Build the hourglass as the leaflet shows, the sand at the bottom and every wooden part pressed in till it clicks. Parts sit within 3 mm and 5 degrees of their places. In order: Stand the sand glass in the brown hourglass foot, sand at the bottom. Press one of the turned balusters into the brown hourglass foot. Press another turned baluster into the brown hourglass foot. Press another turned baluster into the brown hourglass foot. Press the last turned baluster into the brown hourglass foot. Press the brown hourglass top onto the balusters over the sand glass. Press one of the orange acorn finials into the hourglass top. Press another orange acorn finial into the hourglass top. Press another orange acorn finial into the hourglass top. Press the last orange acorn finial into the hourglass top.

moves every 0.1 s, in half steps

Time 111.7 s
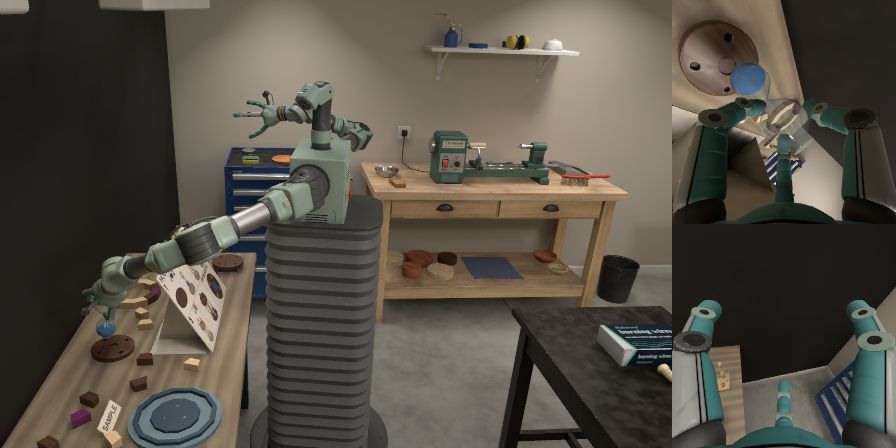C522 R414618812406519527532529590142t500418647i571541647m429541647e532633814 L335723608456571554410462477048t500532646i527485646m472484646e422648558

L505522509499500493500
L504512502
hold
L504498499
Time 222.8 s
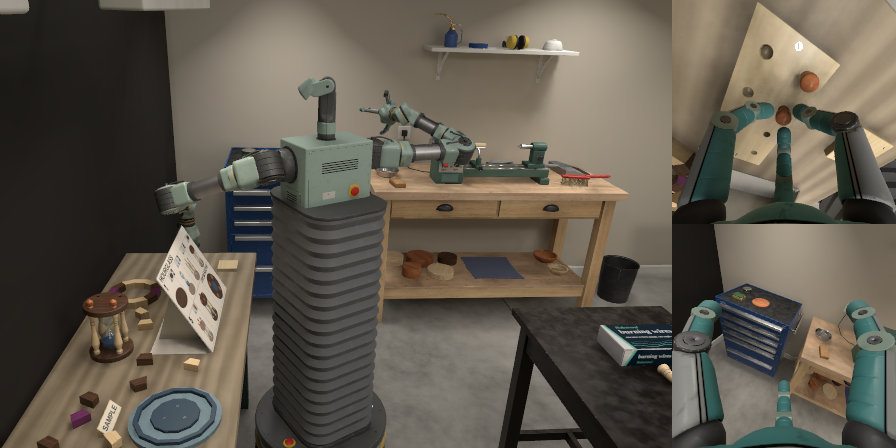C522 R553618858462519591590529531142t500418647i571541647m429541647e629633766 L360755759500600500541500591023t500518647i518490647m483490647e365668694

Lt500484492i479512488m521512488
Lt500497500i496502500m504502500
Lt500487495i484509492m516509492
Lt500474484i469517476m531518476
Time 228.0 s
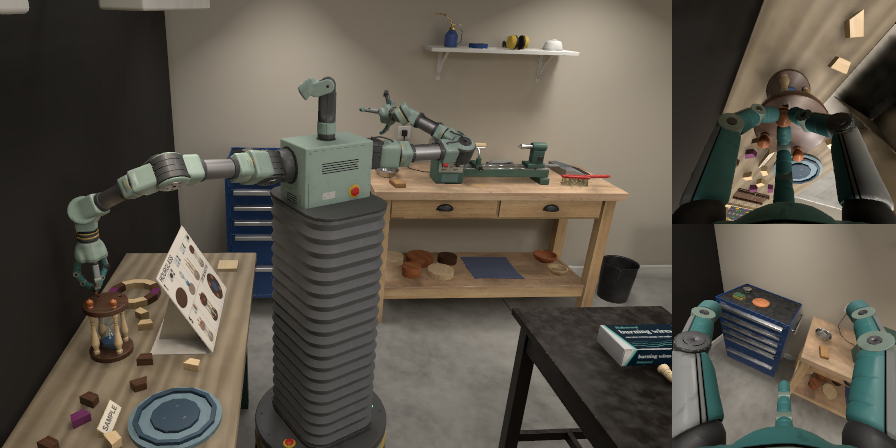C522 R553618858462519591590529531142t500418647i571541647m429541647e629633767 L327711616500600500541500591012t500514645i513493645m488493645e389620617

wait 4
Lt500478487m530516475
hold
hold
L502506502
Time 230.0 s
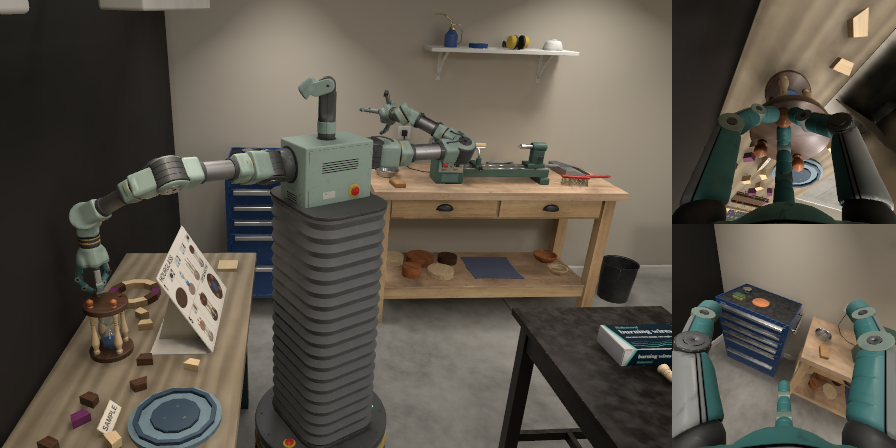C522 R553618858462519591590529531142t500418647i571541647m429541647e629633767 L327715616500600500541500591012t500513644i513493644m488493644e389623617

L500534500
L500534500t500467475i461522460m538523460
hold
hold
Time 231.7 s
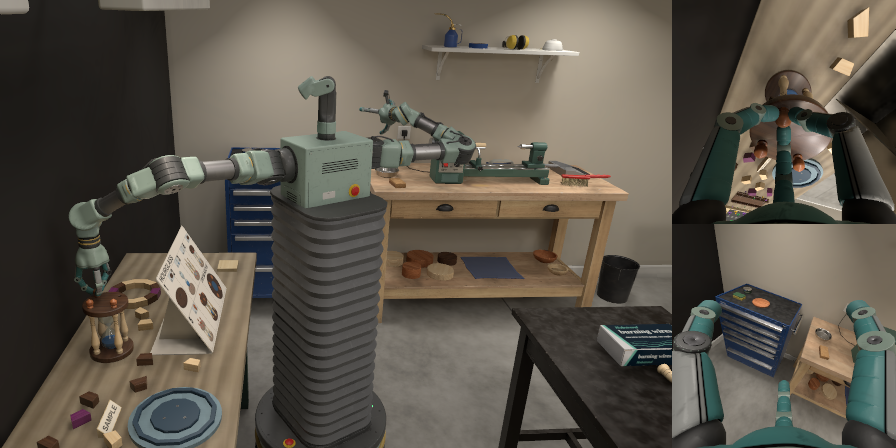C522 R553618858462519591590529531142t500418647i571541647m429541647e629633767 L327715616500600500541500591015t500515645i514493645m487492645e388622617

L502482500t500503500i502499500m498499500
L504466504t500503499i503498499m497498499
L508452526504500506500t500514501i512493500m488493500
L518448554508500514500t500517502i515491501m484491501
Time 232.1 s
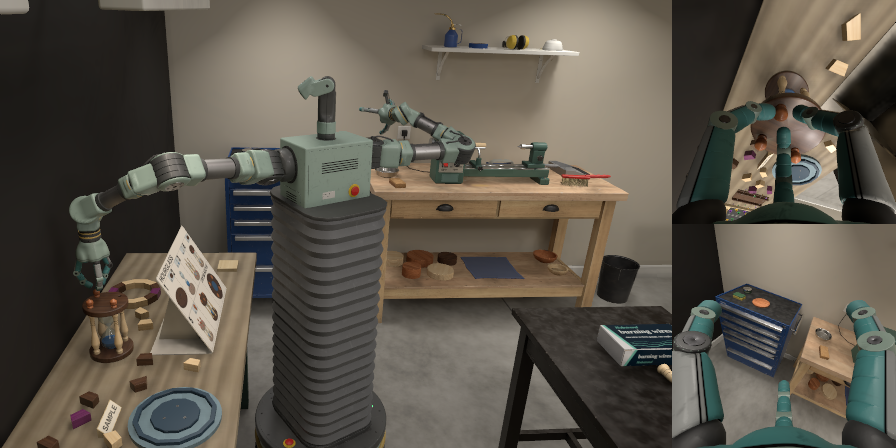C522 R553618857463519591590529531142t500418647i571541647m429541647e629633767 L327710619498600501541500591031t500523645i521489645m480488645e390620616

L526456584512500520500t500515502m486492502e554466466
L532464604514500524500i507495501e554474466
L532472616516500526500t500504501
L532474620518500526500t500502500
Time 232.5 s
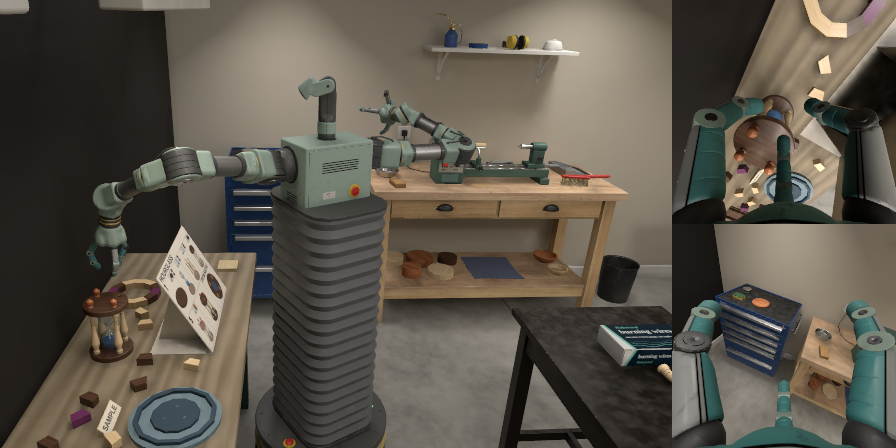C522 R553618857463519591590529531142t500418647i571541647m429541647e629633767 L332704638483598509541499591054t500535647i530483646m470482646e399614611

L530482620518500524500
L530490622516500520500
L528500622516500514500e492514502
L526506622514502510500e478524508
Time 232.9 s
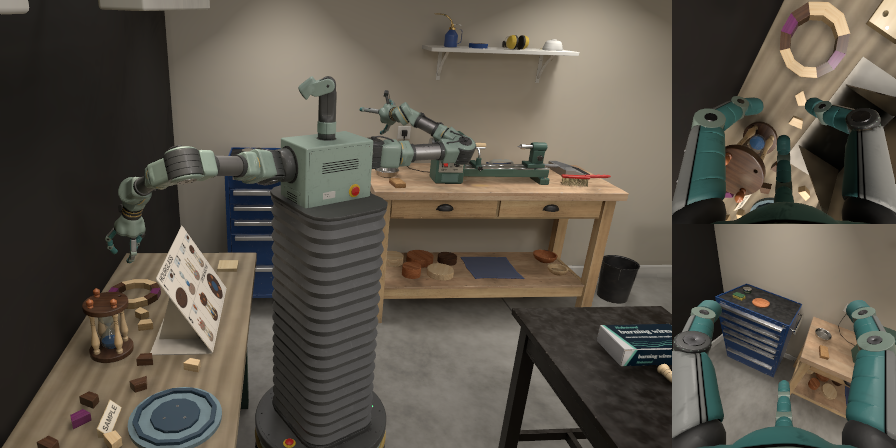C522 R553618858463519591590529531142t500418647i571541647m429541647e629633767 L337702660472594518542495591055t500536646i530482646m470482646e401613609

L522514620514502506500
L522520620514502502500
L520528618512502498500
L520534618510502496500
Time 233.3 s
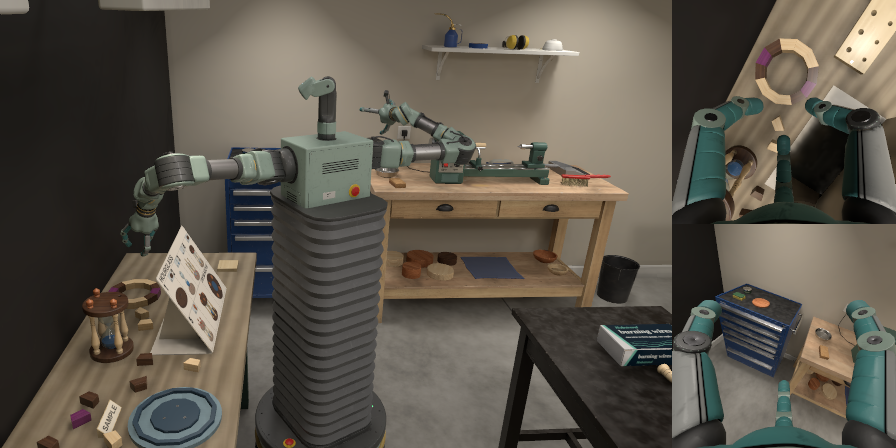C522 R553618858462519591590529531142t500418647i571541647m429541647e629633767 L340707682471592526543488589055t500536646i530482646m470482646e393619614

L518538616508502494500
L518542616508502492500
L520542614504502490500
L520544612502502490500
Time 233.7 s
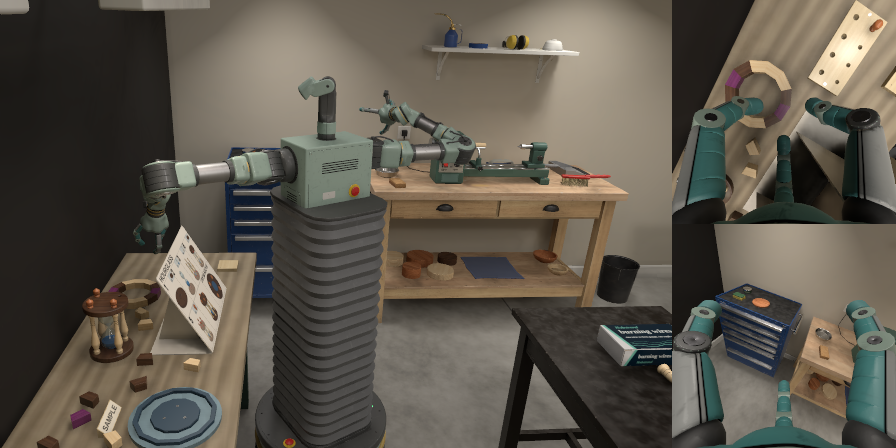C522 R553618858462519591590529531142t500418647i571541647m429541647e629633767 L343713701476592530544483588055t500536646i530482646m470482646e381628625

L522544612498500490500
L522544612496500490500
L524544612492500490500
L524546612490500490500
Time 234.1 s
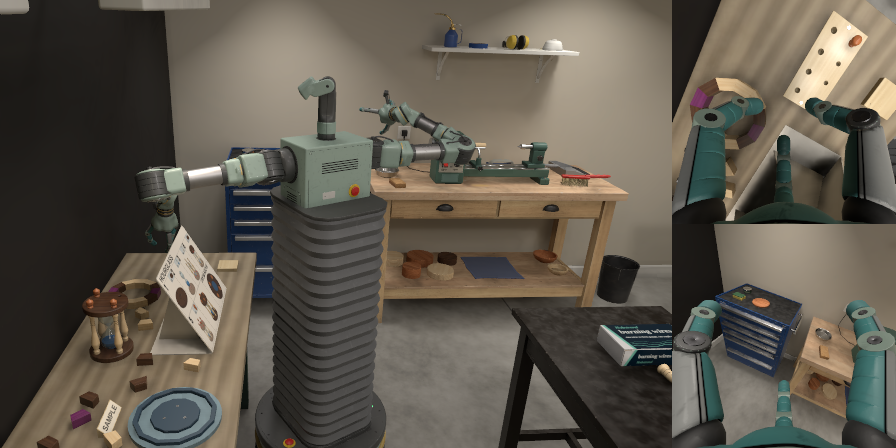C522 R553618858463519591590529531142t500418647i571541647m429541647e629633767 L348723724483595526542483589055t500536646i530482646m470482646e369639641

L526546612488500490500e454560624
L526546612486502490500e460550634
L526548612482500488500e470550640
L526548612480500488500e480550648
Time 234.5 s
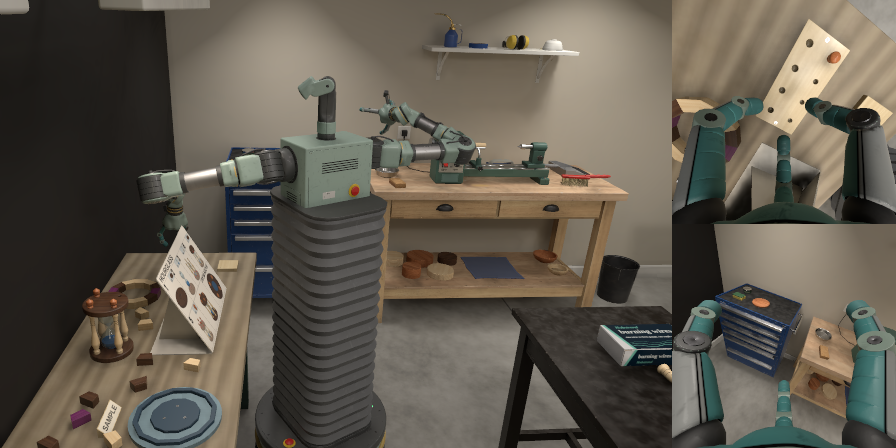C522 R553618858463519591590529531142t500418647i571541647m429541647e629633766 L352732744490598517542489590055t500536646i530482646m470482646e361649665

L528548612480500488500e492550652
L528548610480500488500e504544652
L526548606482500490500e514538650
L524544596484500490500
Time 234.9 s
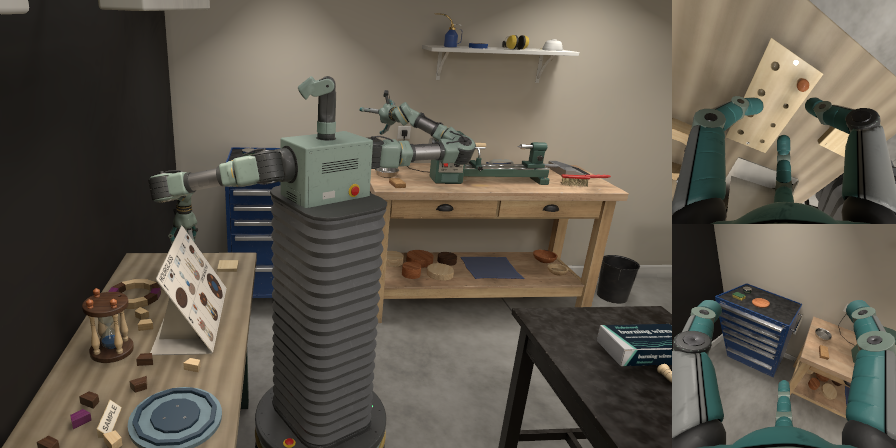C522 R553618858463519591590529531142t500418647i571541647m429541647e629633766 L357742764497600504541497591055t500536646i530482646m470482646e361657692

L518540568488500494500
L512536538492500496500
L504524512
hold
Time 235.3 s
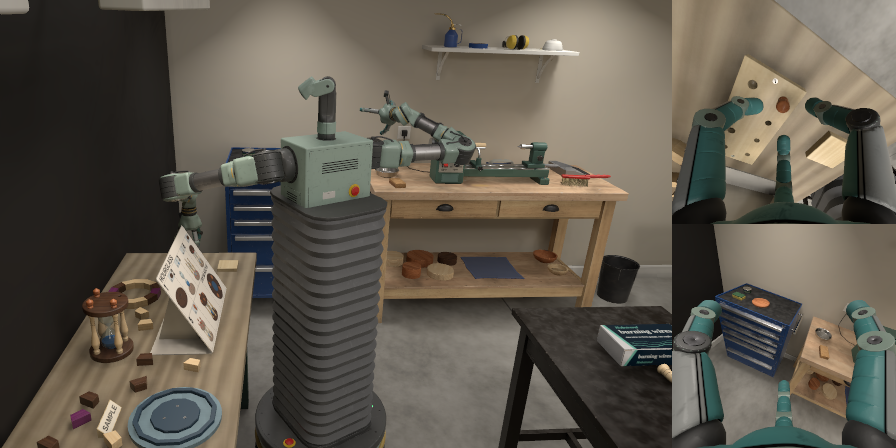C522 R554618858463519591590530531142t500418647i571541647m429541647e629633766 L359748771500600499541501591055t500536646i530482646m470482646e365661706

L498500498
hold
hold
hold
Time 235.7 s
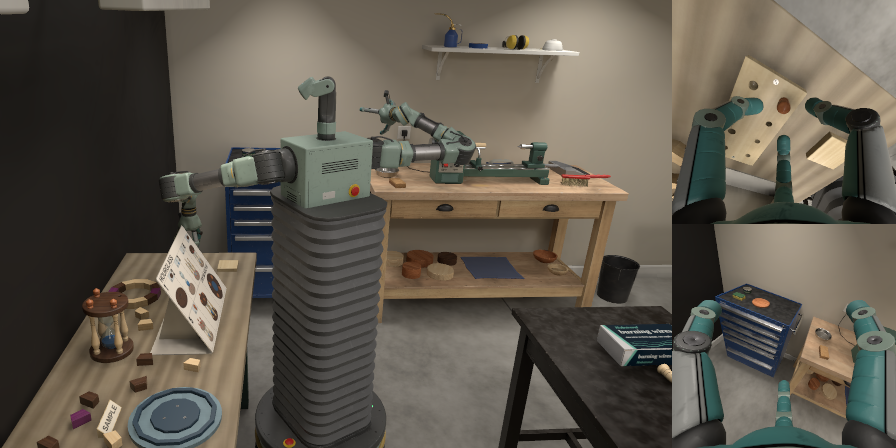C522 R553618858462519591590529531142t500418647i571541647m429541647e629633766 L359748771500600500541500591055t500536646i530482646m470482646e365662707

hold
hold
L500498496
hold
hold
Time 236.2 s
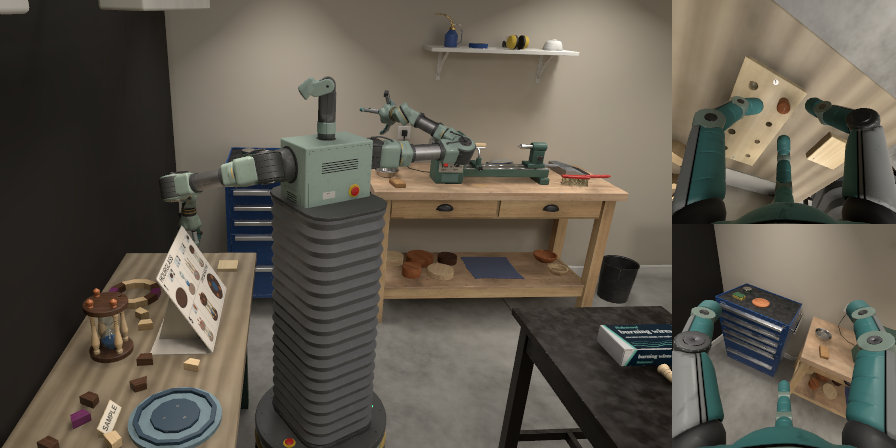C522 R553618858462519591590530531142t500418647i571541647m429541647e629633766 L359748771500600500541500591055t500536646i530482646m470482646e365662706

hold
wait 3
L500510498t500492500i493504500m507504500
L500524498t500489500i490506500m510506500
L500536498t500489500i490506500m510506500
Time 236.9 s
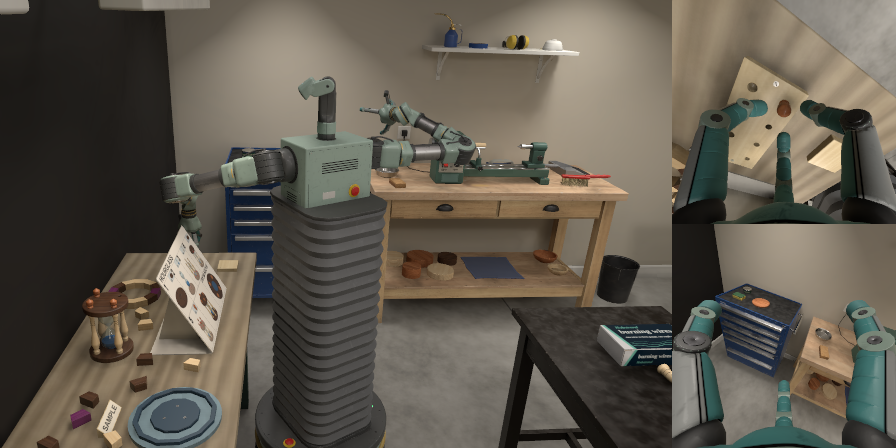C522 R553618858462519591590530531142t500418647i571541647m429541647e629633766 L359751771500600500541500591040t500528646i524486647m476486647e366663707

L500534500t500488500i490506500m510506500
L500522500t500489500i490506500m510506500
Lt500496498i494504497m506504497
Lt500483492i478513487m522513487
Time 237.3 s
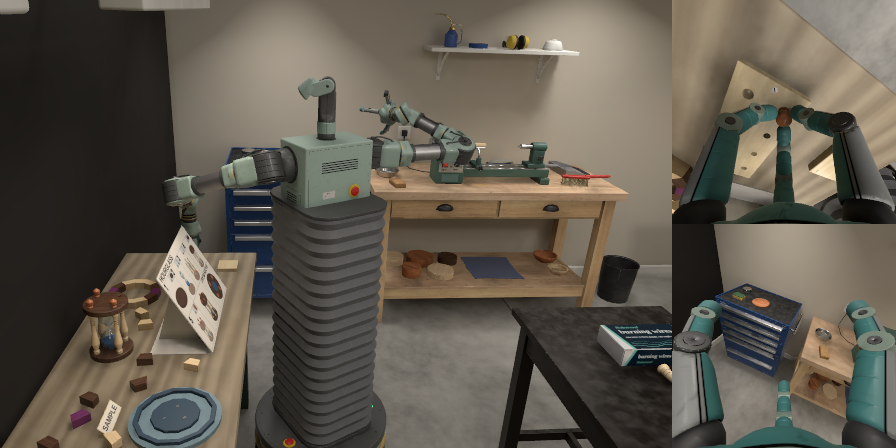C522 R553618858462519591590530531142t500418647i571541647m429541647e629633766 L359755771500600500541500591019t500517646i515491646m485491646e367666708

Lt500498499i497502498m503502498
Lt500485494i482510490m518510490
Lt500472483i467518474m532518474
Lt500464473i460523459m540523459
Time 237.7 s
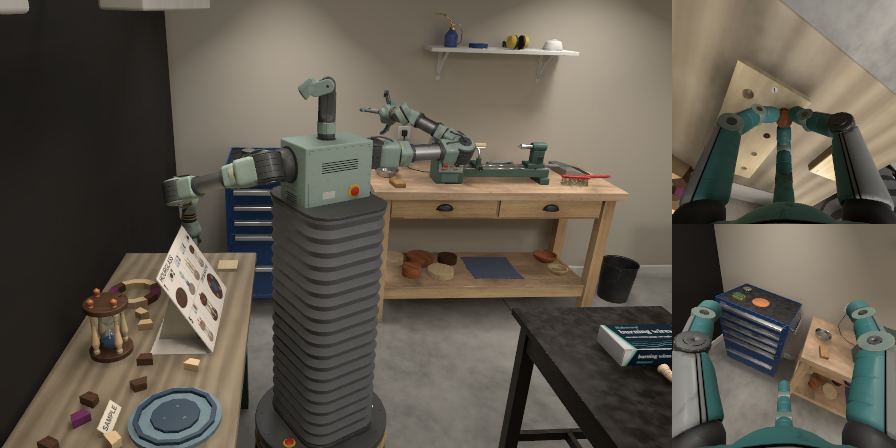C522 R553618858462519591590530531142t500418647i571541647m429541647e629633766 L359755771500600500541500591012t500515645i512493644m488493644e367666708

Lt500467475i461522461m538522462
Lt500469478i463521465m536521466
Lt500470479i464521467m534521468
Lt500471480i465521468m534520469
Lm534520470
Lt500472481i466520469m533520470
hold
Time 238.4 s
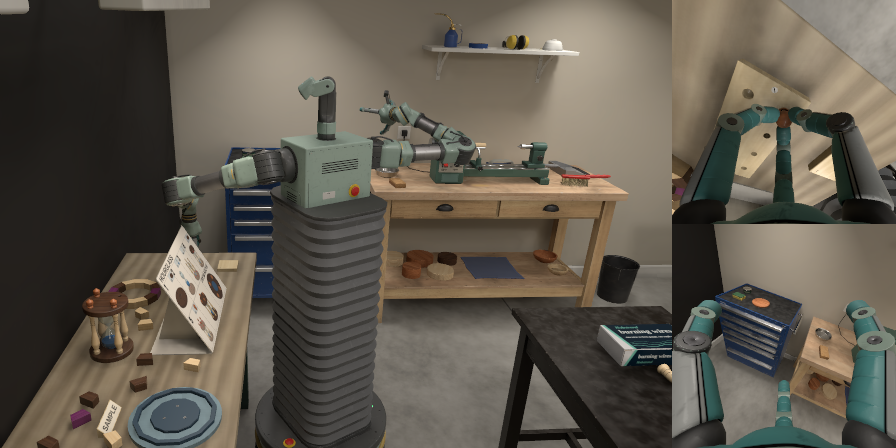C522 R553618858462519591590530531142t500418647i571541647m429541647e629633766 L359755771500600500541500591012t500514645i512493644m489493644e367666708

hold
L498482488i466520470m533520471
L498466474
L492458442
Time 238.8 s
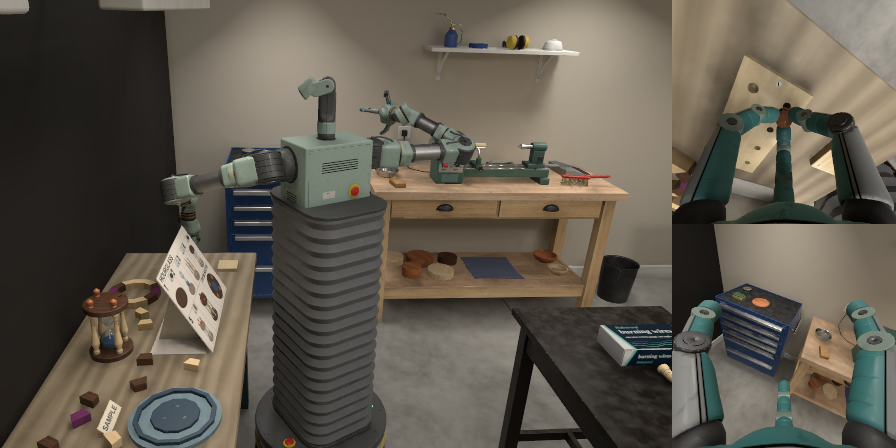C522 R553618858462519591590530531142t500418647i571541647m429541647e629633766 L359752769500600500541500591012t500514645i512493644m489493644e366664706

L488460410
L482462384
L482462374
L482462372
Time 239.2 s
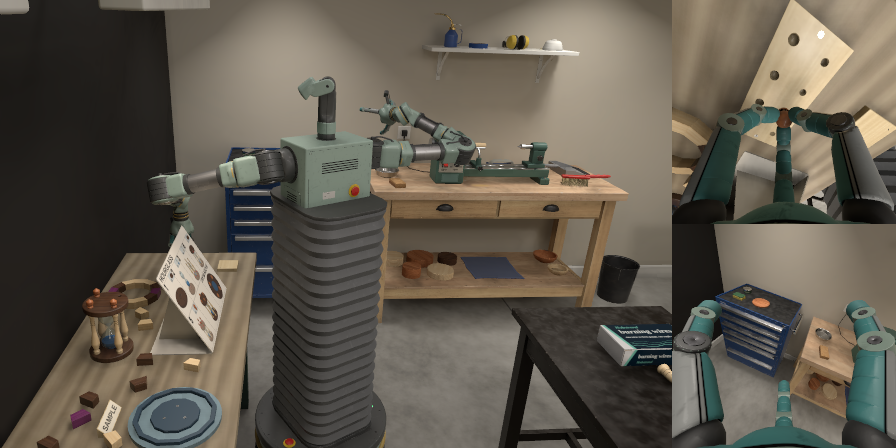C522 R553618858462519591590529531142t500418647i571541647m429541647e629633766 L356745749500600500541500591012t500514645i512493644m489493644e361658688

L484464372
L484462372
L486462372
L486462372
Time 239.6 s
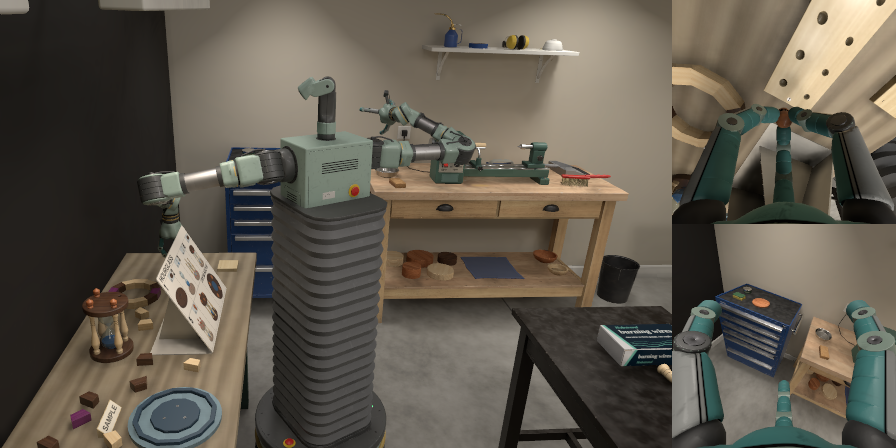C522 R553618858462519591590529531142t500418647i571541647m429541647e629633766 L352738726500600500541500591012t500514645i512493644m489493644e361650666

L488464372
L488464372
L488464372
L488464374
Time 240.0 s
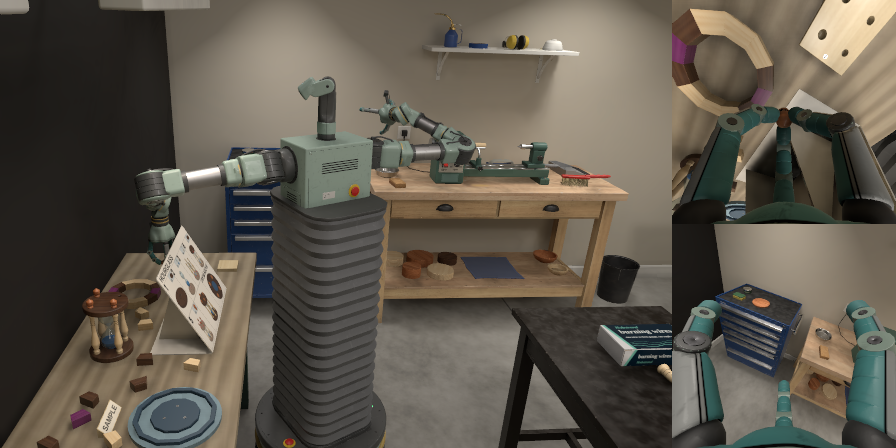C522 R553618858462519591590529531142t500418647i571541647m429541647e629633766 L350732703500600500541500591012t500514645i512493644m489493644e367641646

L488464374m533519472
L490464372
L490464372
L492464372
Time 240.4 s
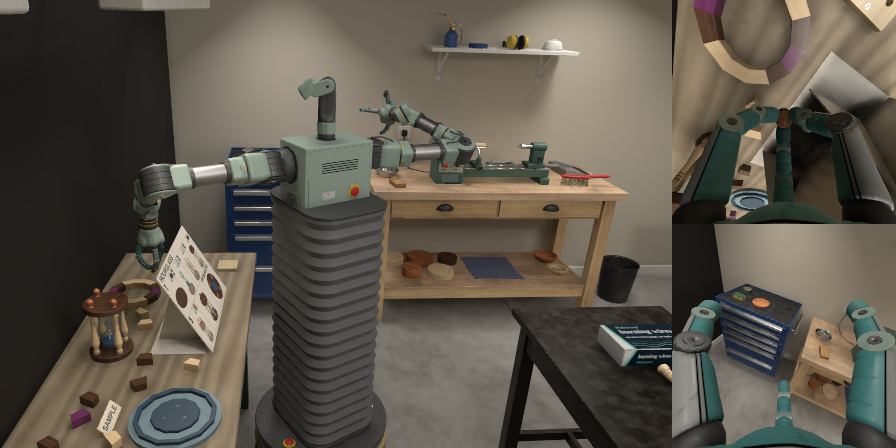C522 R553618858462519591590529531142t500418647i571541647m429541647e629633767 L348726680500600500541500591012t500514645i512493644m489493644e376632630

L492464372e564456428
L492462372m532519472
L492462372i467520470
L492464372
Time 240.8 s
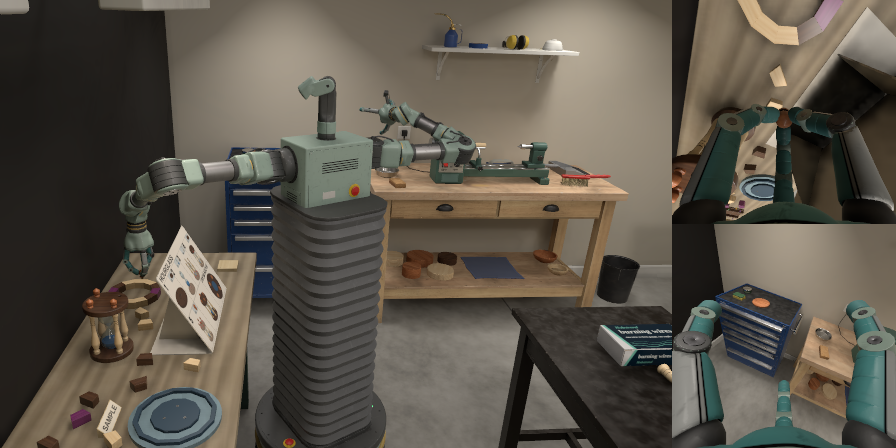C522 R553618858462519591590529531142t500418647i571541647m429541647e629633767 L346720657500600500541500591012t500514645i512493644m489493644e388624618

L492464372
L492462372e556472462
L494462374e554476466
L496464378e548486470
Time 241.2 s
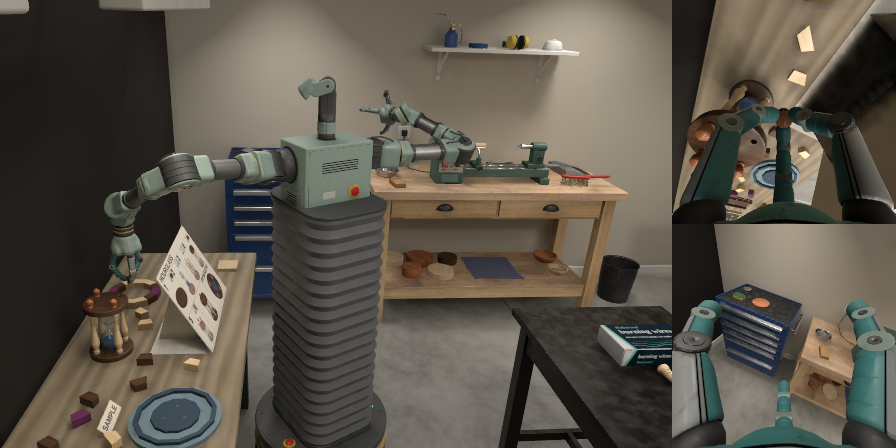C522 R553618858462519591590529531142t500418647i571541647m429541647e629633767 L345714637500600500541500591012t500514645i512493644m489493644e398619610

L496468384
L496480408
L496494434
L498500466
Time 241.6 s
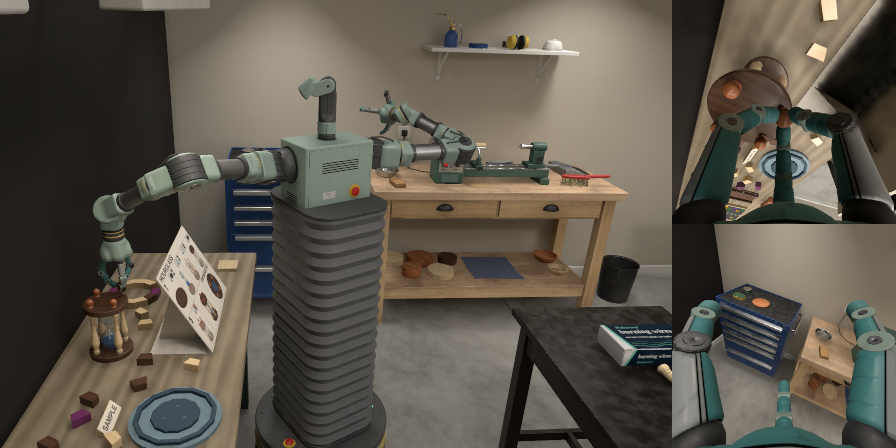C522 R553618857462519591590529531142t500418647i571541647m429541647e629633767 L344711619500600500541500591012t500514645i512493644m489493644e403617607

hold
hold
L502498500
hold
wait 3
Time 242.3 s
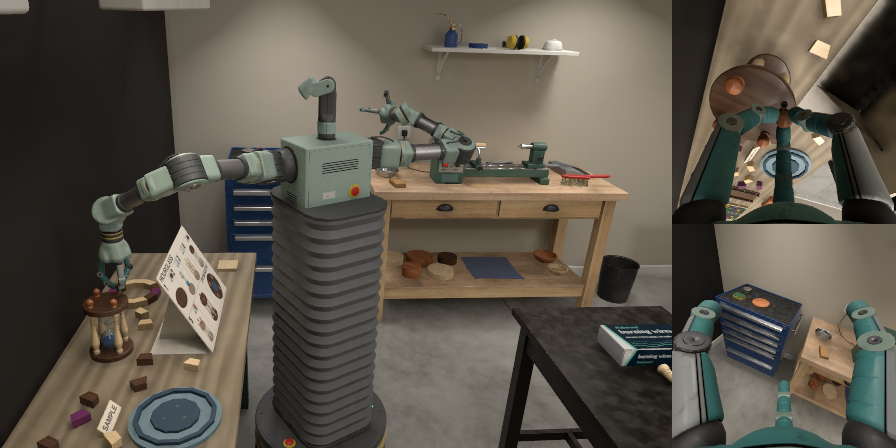C522 R553618857462519591590529531142t500418647i571541647m429541647e629633767 L344711618500600500541500591012t500514645i512493644m489493644e404617607

L502498502
hold
hold
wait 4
L500506502
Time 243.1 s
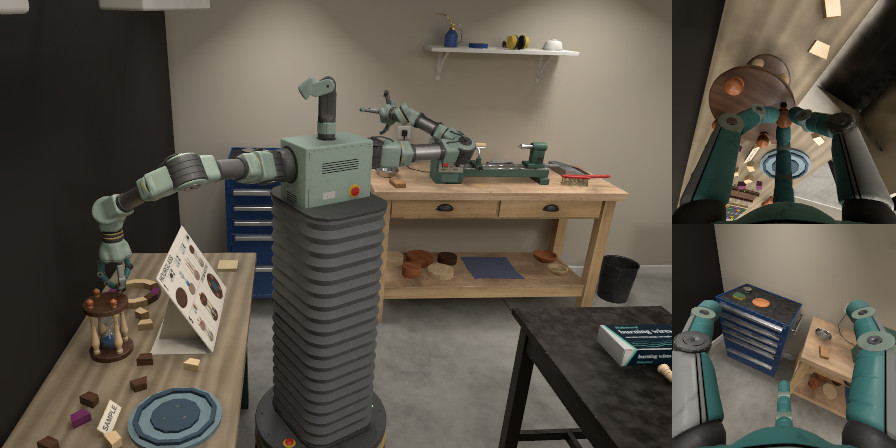C522 R553618857462519591590529531142t500418647i571541647m429541647e629633767 L344711618500600500541500591012t500514645i512493644m489493644e404617607

L498514502
L498520502
L500516502
L502510500
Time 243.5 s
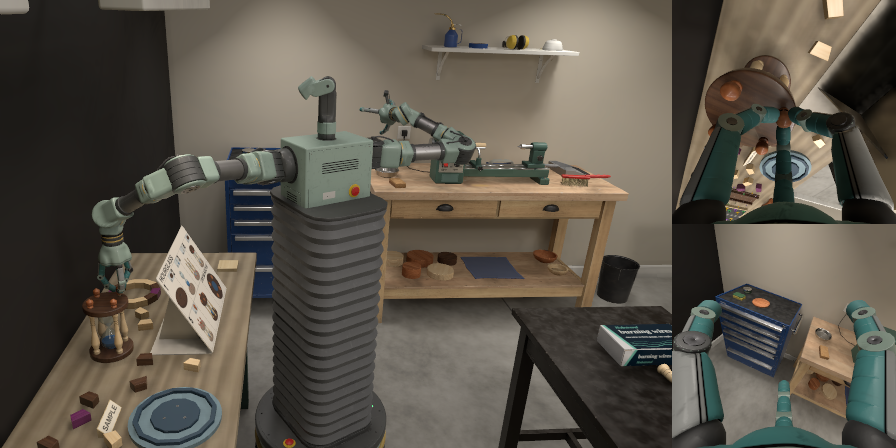C522 R553618857462519591590529531142t500418647i571541647m429541647e629633767 L343714618500600500541500591012t500514645i512493644m489493644e402619608

hold
hold
hold
L500508500t500469477i463522464m536521466
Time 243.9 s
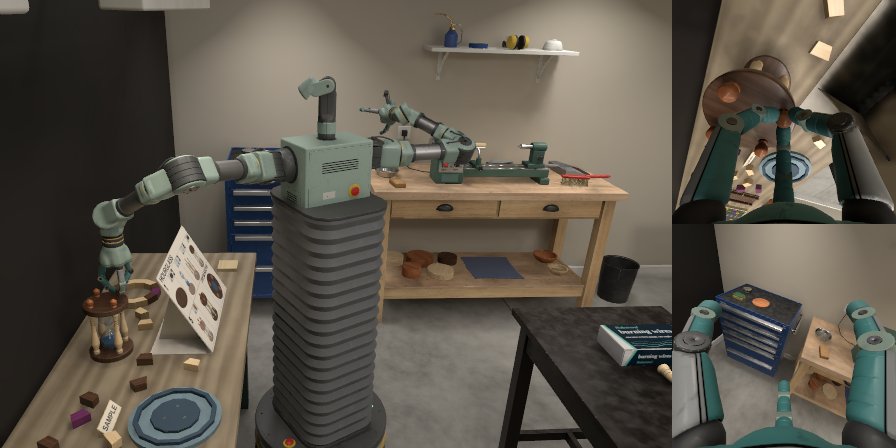C522 R553618857462519591590529531142t500418647i571541647m429541647e629633767 L343715618500600500541500591012t500514645i512493644m489493644e402619608

L500518500t500467474i461523460m538522462
L500526500t501466474i461524459m538523461
L500530500
L500532500t500468476i461524460m538524460
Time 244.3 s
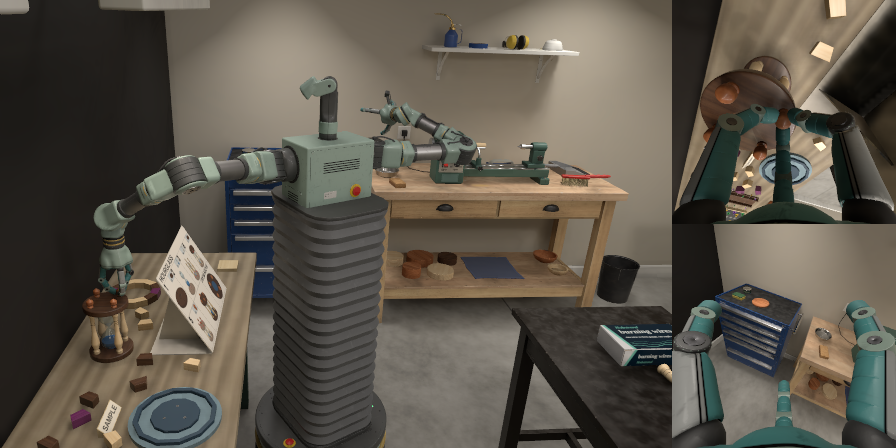C522 R555618858462519591590530531142t500418647i571541647m429541647e629633767 L344716618499600500541501591011t500513643i512492644m489492644e401620608

hold
hold
hold
hold
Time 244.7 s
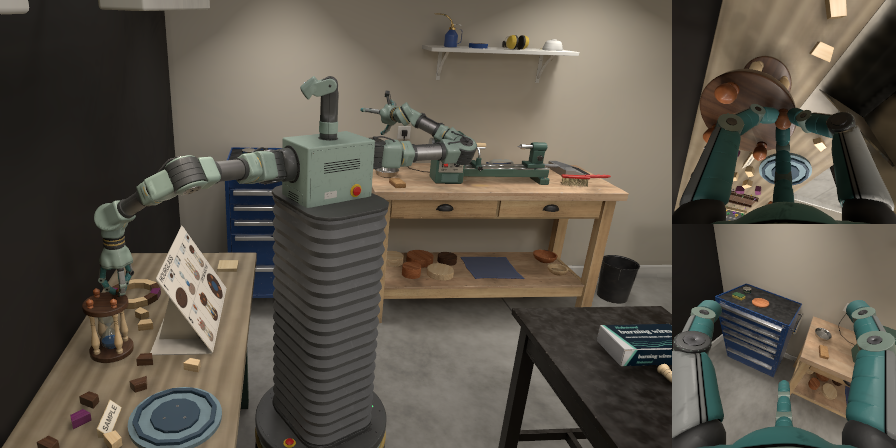C522 R554618858462519591590530531142t500418647i571541647m429541647e629633767 L344716618499600500541501591011t500513643i512492644m489492643e401620608

L498518500
L498506500
L498500500
L500496502
L500496502
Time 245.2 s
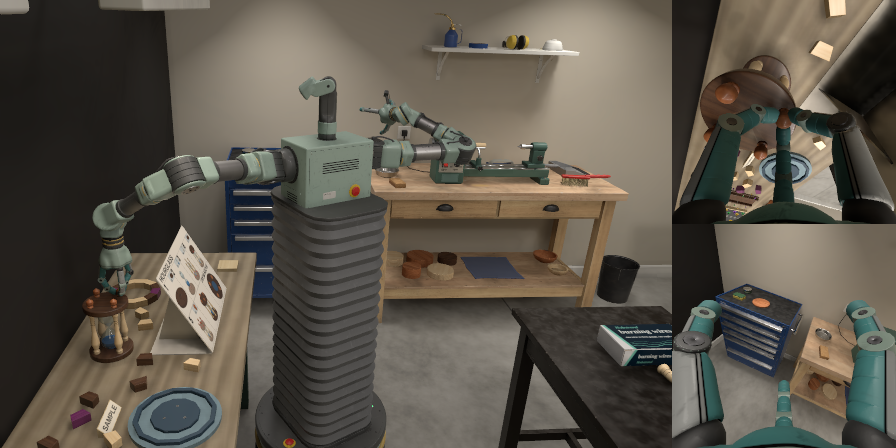C522 R553618857462519591590529531142t500418647i571541647m429541647e629633767 L343716618500600500541500591011t500514644i512492644m489493643e402619608

hold
L500496500
hold
hold
Lt500474483i468519472m532519473
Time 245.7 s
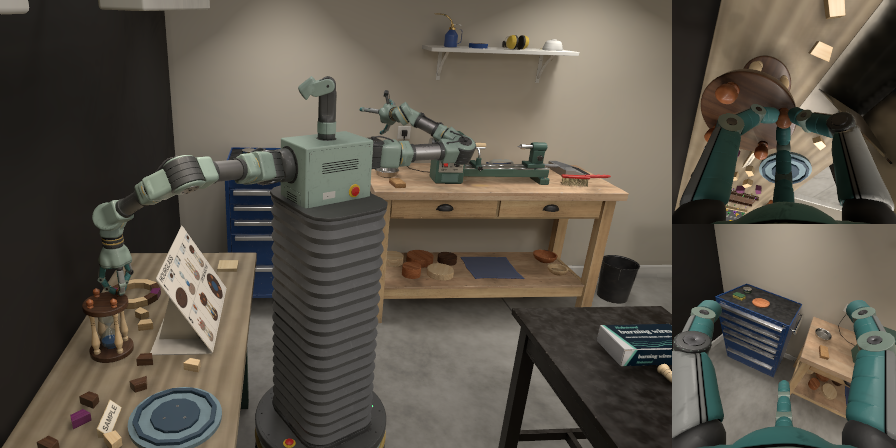C522 R553618858462519591590529531142t500418647i571541647m429541647e629633767 L343716618500600500541500591011t500514644i512492644m489493644e402619608

L502498500t500490495i487508493m512507493
Lt500501500i500500501m500500501
Lt500502500i502499500m499499500
L502486500t500503500i502499500m498499500e508498496
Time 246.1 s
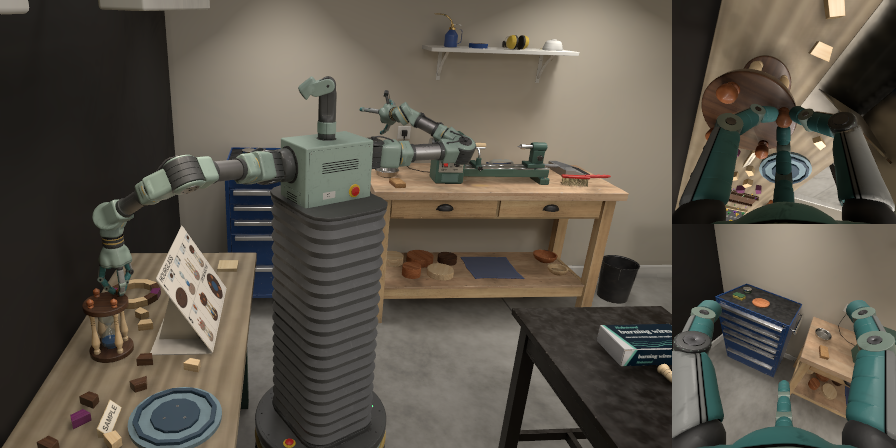C522 R553618858462519591590529531142t500418647i571541647m429541647e629633767 L343716618500600500541500591016t500516645i514491646m487492645e402619608

L500470502t500503499i503498499m497498499e514492494
L496458518502500508500t500514501i513493500m487493501e518486492
L492456538502500514500t500519502i518490501m482490502e520482492
L488458560502500522500
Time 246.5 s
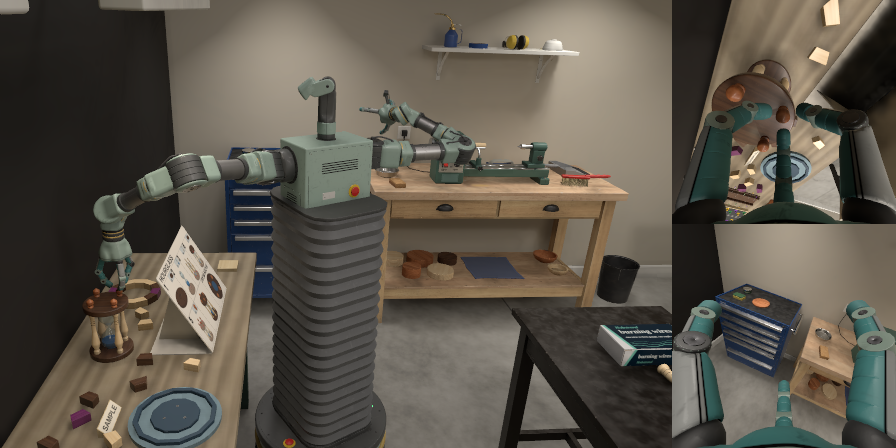C522 R553618857463519591590529531142t500418647i571541647m429541647e629633767 L342710621496600500541501591039t500528646i524486646m477486646e404617607

L484456574502500528500t500509501i509495501m490495501
L482454582504500534500t500504500
L482450584504500536500t500502500
L482446584504500536500e520496490
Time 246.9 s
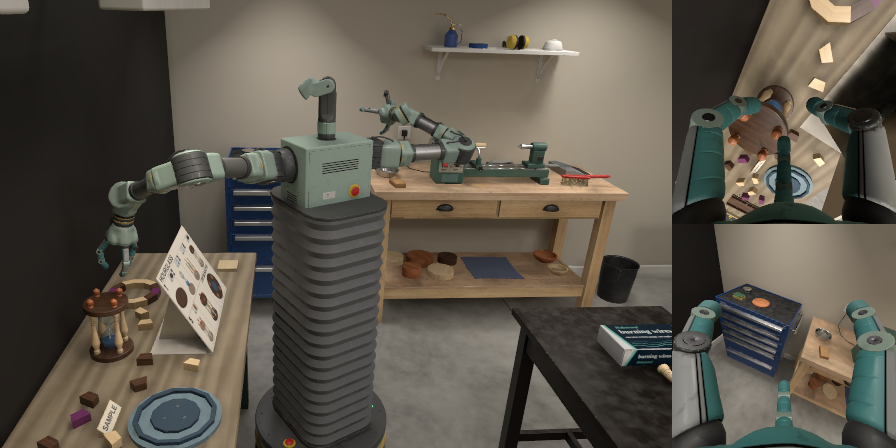C522 R553618858463519591590529531142t500418647i571541647m429541647e629633767 L338702635477597502540508591059t500537646i532481646m468481646e408614605

L484440580504500536500
L482440576506500534500
L484444568504500530500
L486456552504500524500
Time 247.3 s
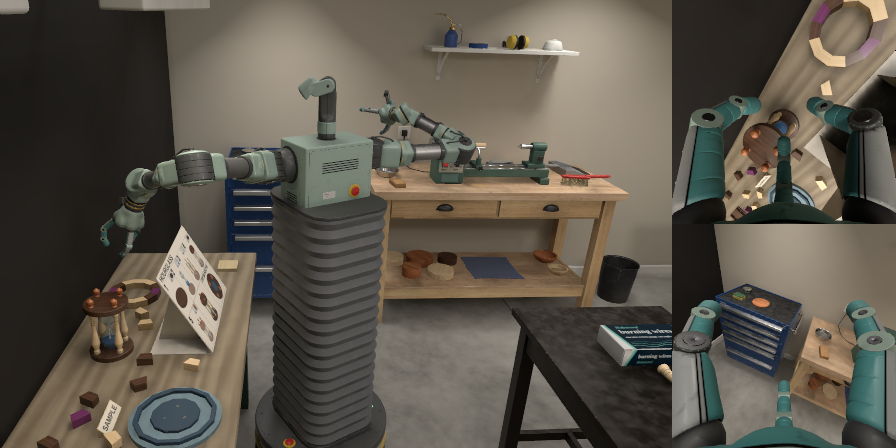C522 R553618858463519591590529531142t500418647i571541647m429541647e629633767 L335692649457590504538514592059t500538646i532481646m468481646e410614604

L492468536502500518500
L496480518
hold
L500496500
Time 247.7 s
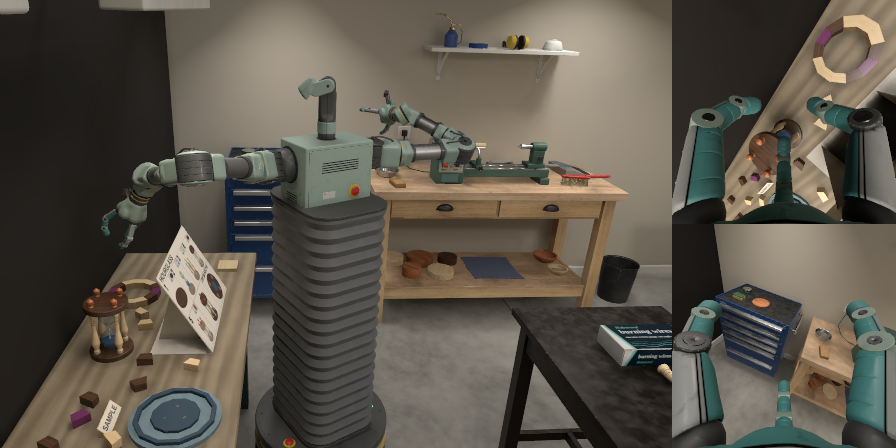C522 R553618858462519591590529531142t500418647i571541647m429541647e629633767 L333687654450587505537516592059t500538646i532481646m468481646e410614604

hold
hold
hold
hold
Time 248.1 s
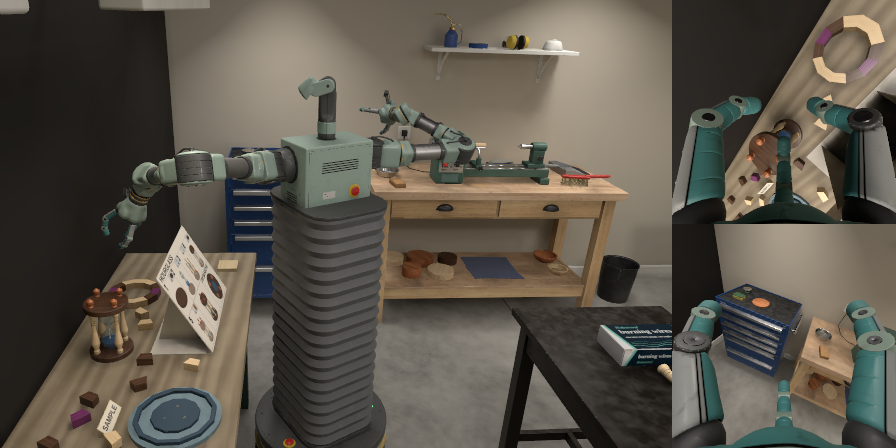C522 R553618858462519591590529531142t500418647i571541647m429541647e629633767 L333687654450587505537516592059t500538646i532481646m468481646e410614604

hold
hold
hold
hold
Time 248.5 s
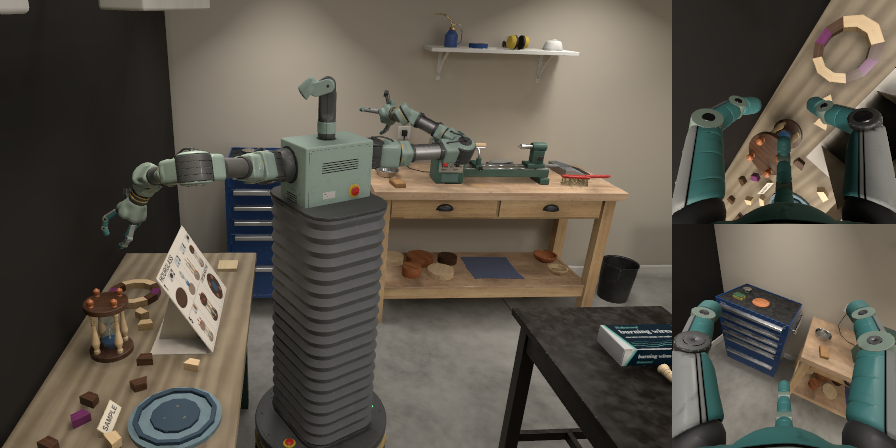C522 R553618858462519591590529531142t500418647i571541647m429541647e629633767 L333687654450587505537516592059t500538646i532481646m468481646e410614604

done
